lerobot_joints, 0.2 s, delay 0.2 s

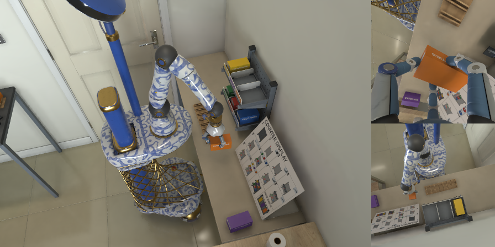R joints 15 8 -26 136 6 36 -34, 296 -193 978, 1 -1 -100, 98 -20 1, 59, tips 0 -36 146, 33 18 146, -33 19 146. Torso joints 577. Base. Camera -13 -980 2217, 12 60 -79, 95 -29 -8
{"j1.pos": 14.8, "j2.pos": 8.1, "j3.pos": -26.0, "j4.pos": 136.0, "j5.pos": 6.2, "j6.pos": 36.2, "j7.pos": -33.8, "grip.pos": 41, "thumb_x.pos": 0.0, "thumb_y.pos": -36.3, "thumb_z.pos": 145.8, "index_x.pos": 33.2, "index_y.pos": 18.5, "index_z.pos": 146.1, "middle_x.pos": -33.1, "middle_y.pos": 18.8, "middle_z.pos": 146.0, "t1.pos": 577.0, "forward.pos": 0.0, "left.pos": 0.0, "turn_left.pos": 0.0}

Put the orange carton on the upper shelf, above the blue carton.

{"j1.pos": 10.3, "j2.pos": -4.8, "j3.pos": -24.1, "j4.pos": 127.8, "j5.pos": -2.5, "j6.pos": 56.1, "j7.pos": -22.5, "grip.pos": 31, "thumb_x.pos": 0.0, "thumb_y.pos": -27.5, "thumb_z.pos": 143.6, "index_x.pos": 18.2, "index_y.pos": 13.5, "index_z.pos": 142.1, "middle_x.pos": -19.2, "middle_y.pos": 12.5, "middle_z.pos": 142.0, "t1.pos": 577.0, "forward.pos": -0.1, "left.pos": -0.1, "turn_left.pos": 0.0}
